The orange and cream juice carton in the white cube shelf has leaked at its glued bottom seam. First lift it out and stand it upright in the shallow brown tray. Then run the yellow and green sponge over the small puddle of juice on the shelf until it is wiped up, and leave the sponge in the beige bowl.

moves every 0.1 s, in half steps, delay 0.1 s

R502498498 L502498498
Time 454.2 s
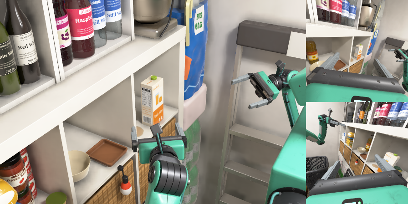C532 R577671535409507459459462583110e657750530 L498648453486507599599500514110e488719347

R493492503498504498500
R478484512497510493500
R457480523494518489500
R444480531492524486500
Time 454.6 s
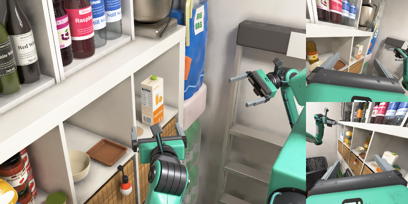C532 R572668538407510465463466586110e658747536 L498648454486507599599500514110e488719348

R435484535491528484500
R430494538491532484500
R428504538490534486500e486464546
R429512536490534488500e477472537
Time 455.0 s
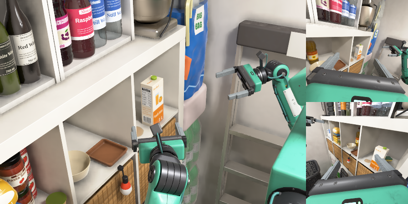C532 R557667546403519484480475595110e657737547 L498648454486507599599500514110e488719348

R429520534488534488500e470478529
R429528534488534488500
R427534534490536490500
R429540534489536492500
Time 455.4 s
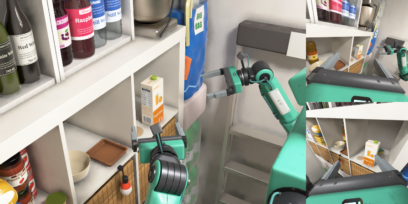C532 R542672554404526506502485599110e650734553 L498648454486507599599500514110e488719348

R429544534489536492500
R429550534489536494500e424524484
R429554532489536494500e419530474
R430558530489536494500e420530468
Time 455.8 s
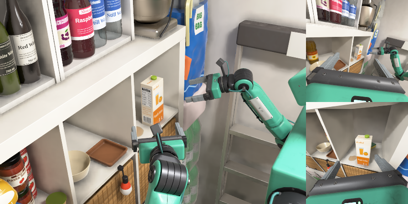C532 R527682562409532527526493596110e636738550 L498648454486507599599500514110e488719348

R432556529490534496500e425528462 L503498496
R438556528490532496500
R449548522492526499500
R463534514494520499500e488480520
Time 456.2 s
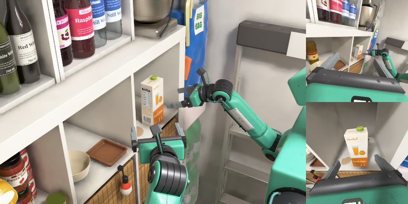C532 R513693568418536544546498589110e622743543 L498648453486507599599500514110e488719347

R480522509496512499500e522454557
R497508508498506500500e521462544
R504504503
hold
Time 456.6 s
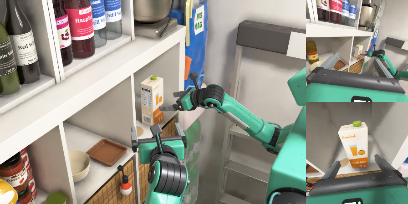C532 R511696570420537548552500586110e626736551 L498648454486507599599500514110e488719347

hold
hold
hold
R505496497
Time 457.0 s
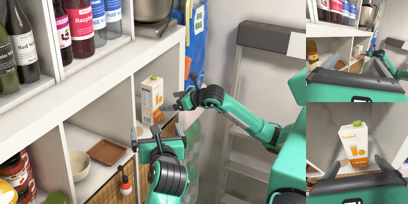C532 R510696570420538548551500586110e626736551 L498648453486507599599500514110e488719347

hold
hold
hold
R493492493502504500500e521428565
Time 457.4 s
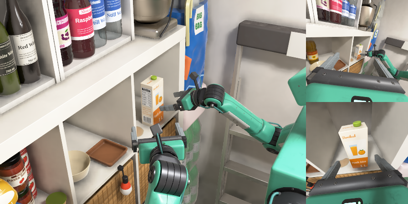C532 R511696569420538548551500586110e626736551 L498648453486507599599500514110e488719347

R488492490502510500500e538354616
R496496499500514500500e539316623
R497502495498512500500e515328590
R495502495498512500500e493346562
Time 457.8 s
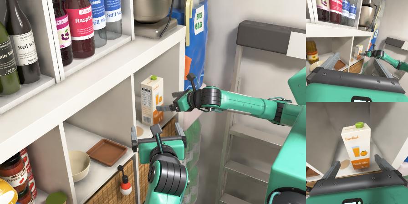C532 R508696568424537554558500581110e632705572 L498648454486507599599500514110e488719347

R497502504498514500500e488364543
R499502506498514500500e481394525
R499500504498514498500e473424514
R491506503500514498500e460444505
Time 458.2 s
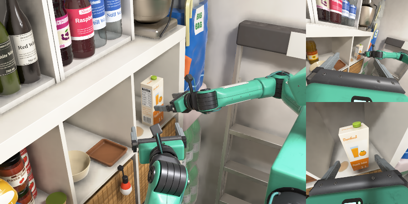C532 R507697569430537561566500575110e628682578 L498648453486507599599500514110e488719347

R480516511500516500500e451446502
R470522521500514500500e450460497
R464520530e460482495
R465516535e474496495
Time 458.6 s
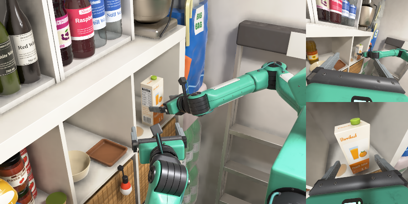C532 R501701573436537567573500569110e619674578 L498648453486507599599500514110e488719347

R469514537e482500497
R469510535e482502497
R470510533e475504494
R470508529
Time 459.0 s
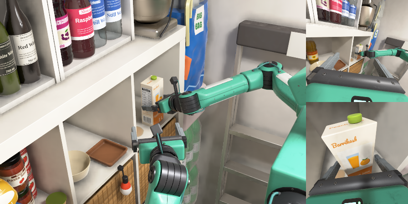C532 R494703581436537567573500569110e616674578 L498648453486507599599500514110e488719347

R475506526
R483504515
R495500507
hold
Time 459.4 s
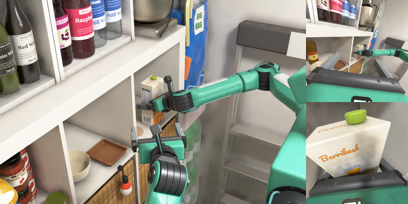C532 R489705585436537567572500569110e613675577 L498648453486507599599500514110e489719347

hold
R502498498500500500460
R502498498500500500460
R502498498500500500460
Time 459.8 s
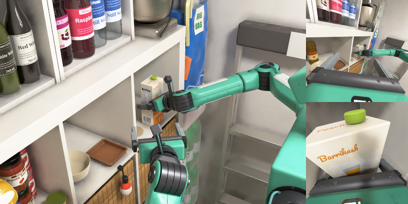C532 R490705585436537567572500569097e614675577 L498648453486507599599500514110e489719347

R502498498500500500490
R502488498500500500490
R502472498500500500490
R507454497
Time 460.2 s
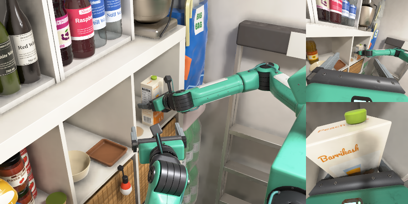C532 R490704585436538567572500569094e614674577 L498648454486507599599500514110e489719347

R512444492502500500490
R514456488502500500460
R503498496500500500460
R498510500500500500460
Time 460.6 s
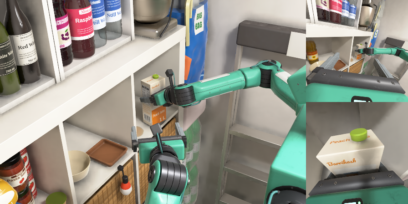C532 R491698585436537567573500569085e615673577 L498648453486507599599500514110e488719347

R498508500500500500460
hold
hold
R502498498500500500525
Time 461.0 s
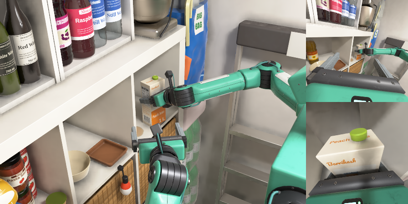C532 R491699585436537567572500569085e615673577 L498648453486507599599500514110e489719347

hold
R502500498
hold
hold
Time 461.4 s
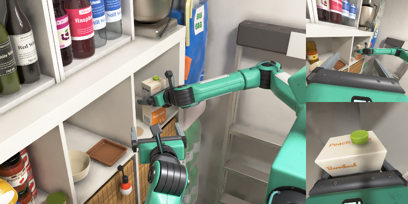C532 R491699585436537567572500569110e615673577 L498648453486507599599500514110e489719347

R502510498
R502522500500502500500
R502528500e492502499
R502524502e490494498
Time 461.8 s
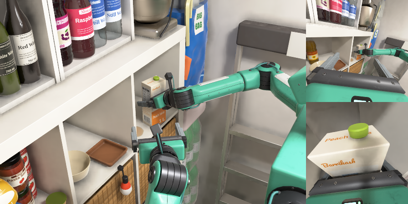C532 R491703585437538568573500568110e614674577 L498648453486507599599500514110e488719347

R502514500e494494499
hold
hold
R502498498500500500460
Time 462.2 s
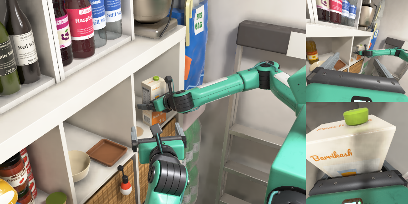C532 R490705585437537568573500568110e614673577 L498648453486507599599500514110e489719347

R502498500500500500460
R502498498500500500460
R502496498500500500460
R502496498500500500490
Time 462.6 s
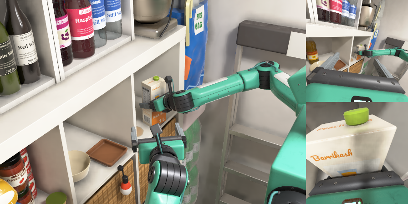C532 R490705585437538568573500568085e614673577 L498648453486507599599500514110e489719347

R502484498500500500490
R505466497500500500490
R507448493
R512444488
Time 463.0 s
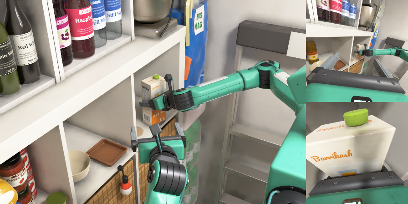C532 R491700585436537568573500568087e615671577 L498648454486507599599500514110e488719347

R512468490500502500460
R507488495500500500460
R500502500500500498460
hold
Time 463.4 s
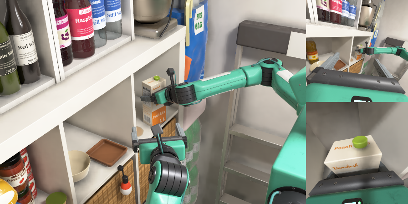C532 R492696584437538568573500568088e615670578 L498648453486507599599500514110e489719347

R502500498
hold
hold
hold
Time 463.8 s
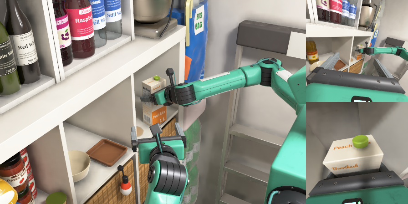C532 R492696584437538568573500568085e615670578 L498648454486507599599500514110e489719347

R502498498500500500490
R500498498502500500525
hold
R502498498500500500500 L502498498
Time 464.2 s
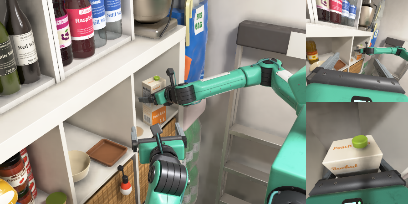C532 R492696584437537568573500568110e615670578 L498648453486507599599500514110e489719347

hold
R504498499
R500514500
R498534502e492508499
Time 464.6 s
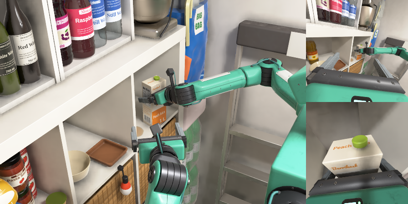C532 R492697584437538568573500568110e615671578 L498648453486507599599500514110e489719347

R493542503500498500500 Le500502502
R493534503
R498520502
R502508498
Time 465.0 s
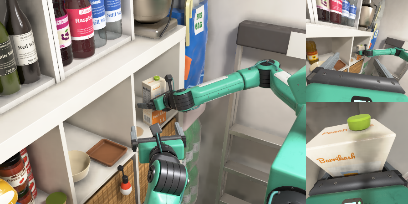C532 R490705585436538567573500569110e614672577 L498648454486507599599500514110e488719347

hold
R502498498500500500460
R502498498500500500460
R502498498500500500460
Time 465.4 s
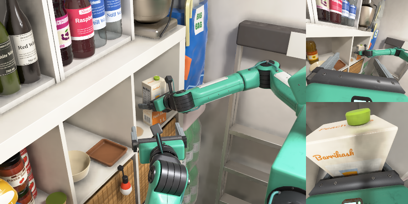C532 R491705585436538567573500569085e614672577 L498648454486507599599500514110e488719347

R502498498500500500490
R502498498500500500490
R502498498500500500490
hold
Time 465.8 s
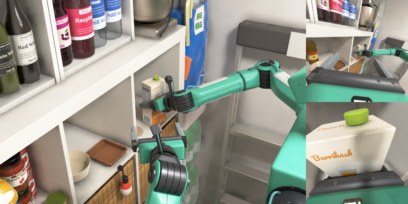C532 R491705585436538567573500569085e614672577 L498648453486507599599500514110e488719347

hold
hold
hold
R502494498
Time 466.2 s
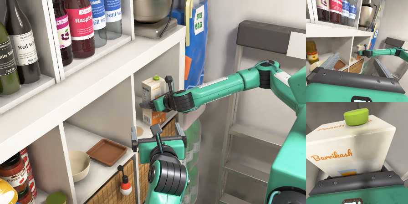C532 R491705585436538567573500569085e614672577 L498648453486507599599500514110e488719347

R502490498
R502482498
R502472498
R503462496
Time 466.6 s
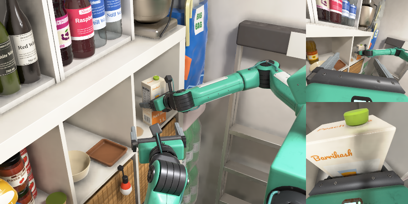C532 R490703586436538567573500569085e614672577 L497648454486507599599500514110e488719347

R503460494
R503458492
R503464494
R503476496
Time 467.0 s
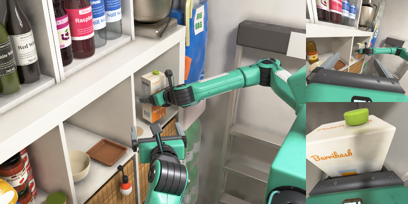C532 R491697585436538567573500569085e614669578 L498648454486507599599500514110e488719347

hold
hold
hold
hold
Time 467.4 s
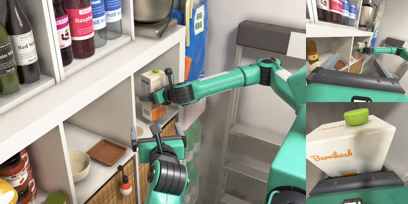C532 R490696586436538567573500569085e614669578 L498648454486507599599500514110e488719347

hold
R505492495
hold
hold
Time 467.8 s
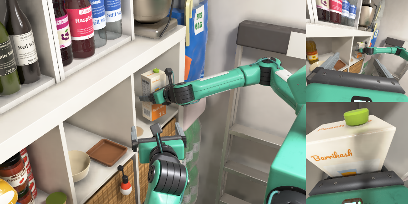C532 R491696585436538567573500569085e615669578 L498648454486507599599500514110e488719347

hold
R510492479
R517492458
R524492433
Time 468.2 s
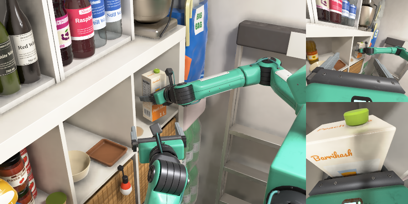C532 R492696582436538567573500569085e615669578 L498648454486507599599500514110e488719347

R525492417
R522492400e469500492
R517494389500498500500e457502488
R508496384500496500500e446502484
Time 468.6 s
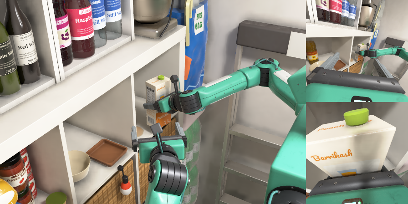C532 R496696560435537567572500569085e610670576 L498648454486507599599500514110e488719347

R496496382500494498500e431502478
R484494383500492498500e420504470
R475494386498492500500e417506465
R465494388498490500500e416506461
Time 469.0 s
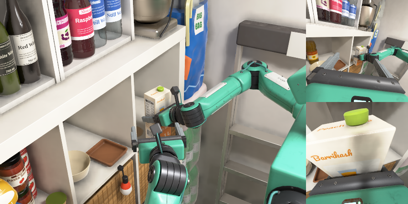C532 R492696537432538563568500573085e595671571 L498648454486507599599500514110e489719347

R456496393500488500500e411500452
R442494400500488500500e415474453
R432496411500486500500e416470445
R419494431500488500500e426484446
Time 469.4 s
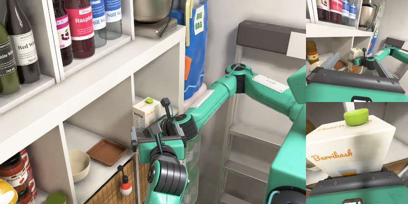C532 R480696520428537558563500578085e577668561 L498648453486507599599500514110e489719347

R409496453498488500500e440498451
R403496487498490502500e456502462
R406496514500492502500e465502467
R421498535e479504480
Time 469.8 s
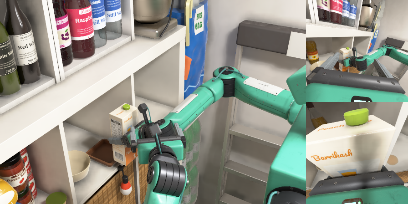C532 R459697515424538553557500582085e567668552 L497648453486507599599500514110e489719347

R435494543e483502483
R449496546e488504488
R458494541e493502493
R469496535e493504493
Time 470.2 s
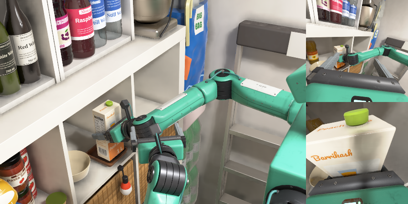C532 R446697524424538553557500582085e564668550 L498648453486507599599500514110e489719347

R479492529e497502495
R491490517e495496495
R503494507
hold
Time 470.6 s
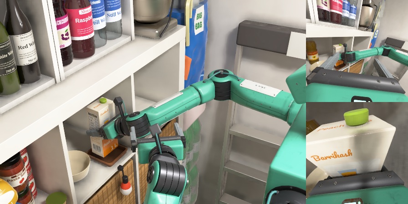C532 R443698527424537553557500582085e563668549 L497648453486507599599500514110e488719347

hold
hold
hold
R508494503
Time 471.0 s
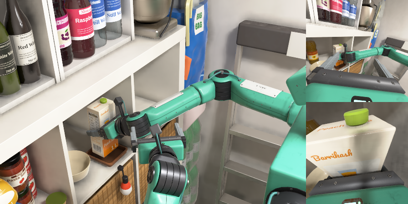C532 R443697528424537553557500582085e563668549 L497648453486507599599500514110e488719347

R507494505
hold
hold
hold
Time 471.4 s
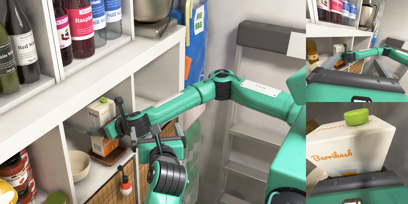C532 R443697528424537553557500582085e564668549 L497648453486507599599500514110e488719347

hold
R506496499
R508500499
R508504499
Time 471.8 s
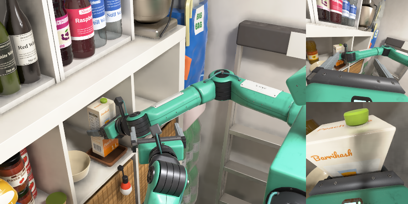C532 R443698528424537553557500582085e564669550 L497648453486507599599500514110e488719347

R506506499
R506506499
R506506499
R506506499
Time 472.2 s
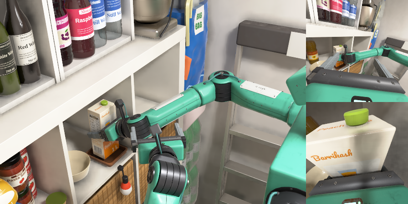C532 R443701528424537553557500582085e564670549 L497648453486507599599500514110e488719347

R506506499
R506504499
R506504499
R504504499
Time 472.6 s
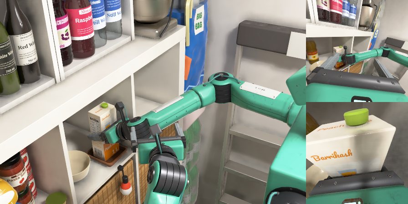C532 R443703528424537553557500582085e564672549 L497648453486507599599500514110e488719347

R504506499
R506508499e495496495
R504494499e498502498
Re498508498
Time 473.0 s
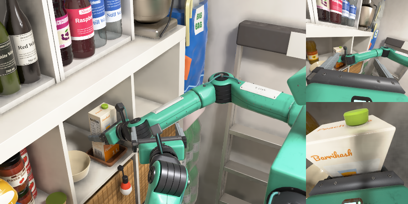C532 R443704528424537553557500582085e564671549 L498648453486507599599500514110e488719347

hold
R506494501
hold
hold
